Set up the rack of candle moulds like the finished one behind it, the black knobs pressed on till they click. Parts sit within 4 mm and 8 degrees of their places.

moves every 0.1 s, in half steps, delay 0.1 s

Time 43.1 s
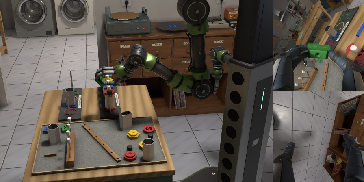C526 R621738768480586547466449579126t500425646i512574647m488574647e660676677 L460670636409540513542582539051t500533645i512466646m488466647e580677630

L429474553417550510500
L435474551420548511500
L456482536444534508500
L481490519
hold
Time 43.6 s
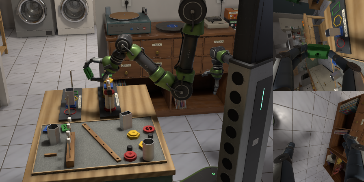C526 R621738768480586547466449579126t500425646i512574647m488574647e660676677 L447665646412542520538590480051t500533645i512466646m488466647e558678629

hold
hold
hold
hold
L478490518473516502500
L457482538445534503500
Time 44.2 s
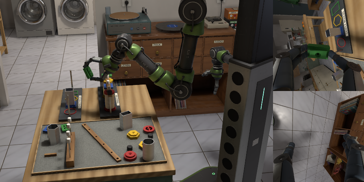C526 R621738768480586547466449579126t500425646i512574647m488574647e660676677 L447665647412542521537590476051t500533645i512466646m488466647e558678629

L441474557424550502500
L440474562419554498500
L441474564421556497500
L443474565422558496500
L446476566423562497500
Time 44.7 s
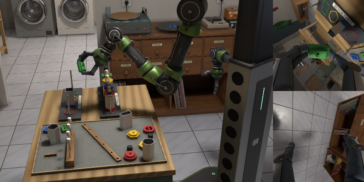C526 R621738768480586547466449579126t500425646i512574647m488574647e660676677 L436661658419553526520566427051t500533645i512466646m488466647e541674636

L449478566426566498500
L452482567429568499500
L453486569432570499500
L454490570434572500500
L455494572437574501500
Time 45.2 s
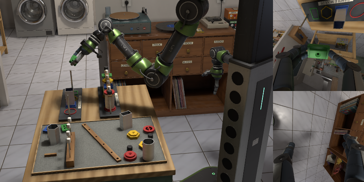C526 R621738768480586547466449579126t500425646i512574647m488574647e660676677 L425657673433569528477517404051t500533645i512466646m488466647e528668645

L459500572441576503500
L463508570445574503500
L466518563452570501500
L472526557457564498500
L478540549465556496500
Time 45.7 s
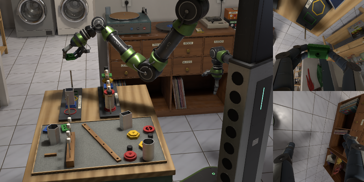C526 R621738768480586547466449579126t500425646i512574647m488574647e660676677 L416659688449581527430479432051t500533645i512466646m488466647e521663651

L483556538469548491500
L488588526472540482500
L492616514473532472500
L496638505475526466500
L497642502477522462500
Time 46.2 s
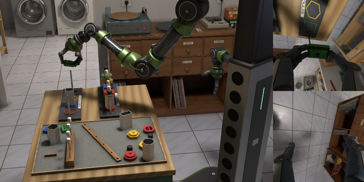C526 R621738768480586547466449579126t500425646i512574647m488574647e660676677 L412674696466592521409475467051t500533645i512466646m488466647e517660653

L498632501481520465500
L500616500483518468500
L502594499487514475500
L502572499490512480500t500486498i500513498m500514497
L502550499493508485500
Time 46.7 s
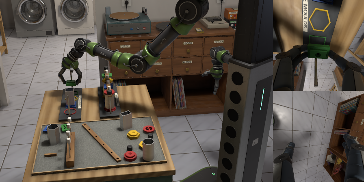C526 R621738768480586547466449579126t500425646i512574647m488574647e660676677 L412702696493599509402495484051t500533645i512466646m488466647e510655655

L502532499497506490500
hold
L502504499499500498500
hold
L503496501
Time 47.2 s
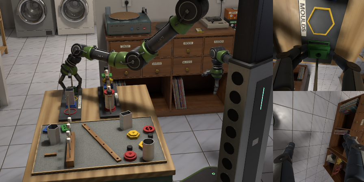C526 R621738768480586547466449579126t500425646i512574647m488574647e660676677 L412710696501600506401502488051t500534645i512466647m488467646e506651657

hold
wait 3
L504496500
hold
hold
hold
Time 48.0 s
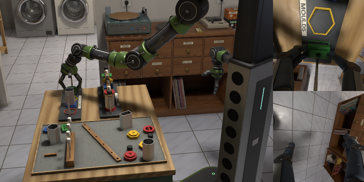C526 R621738768480586547466449579126t500425646i512574647m488574647e660676677 L412710696501600506401502487051t500534645i512466647m488467646e506651657

L502502499500502500500
L502508499503504501500
L501514497
L503514498
L503512498
L503510501
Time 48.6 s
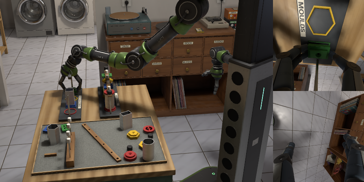C526 R621738768480586547466449579126t500425646i512574647m488574647e660676677 L412712696501600507401502489051t500534645i512466647m488467646e507651656

L502508499
L502504499
hold
hold
L502500499t500488498i500509498m500510498
L503502501t500496500i500503500m500503500
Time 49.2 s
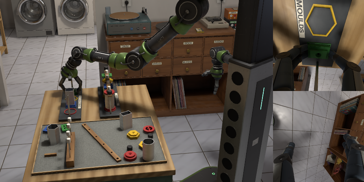C526 R621738768480586547466449579126t500425646i512574647m488574647e660676677 L412714696501600507401502489051t500534645i512466647m488467646e506651656

Lt500501500i500499500m500499500
L503496501t500502500i500498500m500498500
L502482499t500503500i500497500m500497500
L503460498t500504500i500496500m500496500
L506428494500498500500t500511500i500490500m500490500
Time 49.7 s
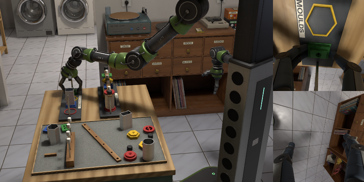C526 R621738768480586547466449579126t500425646i512574647m488574647e660676677 L412713696501600507401502489056t500537645i512464646m488464646e506651656

L513404487500496500500t500509500
L531390467499490498500
L553392444497486499500
L578404417496482498500
L598420396496480498500
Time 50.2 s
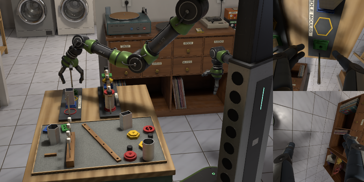C526 R621738768480586547466449579126t500425646i512574647m488574647e660676677 L416695692501600507401502484075t500546646i512455646m488455646e510655654

L612440380496478498500
L617454373496476498500
L620466371496476498500
L620474371496476498500
L620478371496476498500
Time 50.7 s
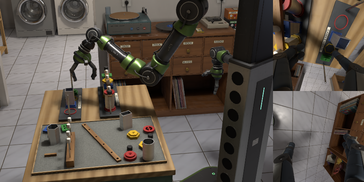C526 R621738768480586547466449579126t500425646i512574647m488574647e660676677 L438681667500600505405501469075t500547646i512454646m488455646e525667643

L621478368496474498500
L621478368495474496500
L621480368495474496500
L622486370496474498500
L620494371495476499500
